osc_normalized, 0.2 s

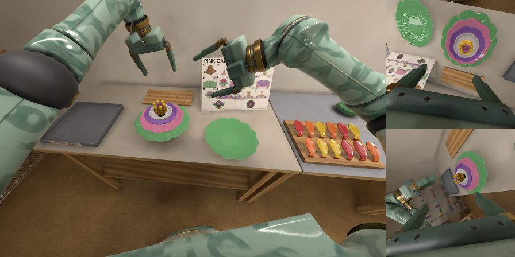R 491 -115 359, 46 72 -52, -29 -44 -85, 110. L 631 35 330, 10 -23 -97, 28 94 -19, 110. Base. Camera 133 -13 550, 65 -11 -76, -16 -99 0

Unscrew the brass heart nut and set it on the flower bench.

[0.000, 0.000, 0.000, 0.000, 0.000, 0.000, -1.00, -0.042, 0.045, -0.006, 0.134, 0.019, -0.263, -1.00, 0.000, 0.000, 0.000]
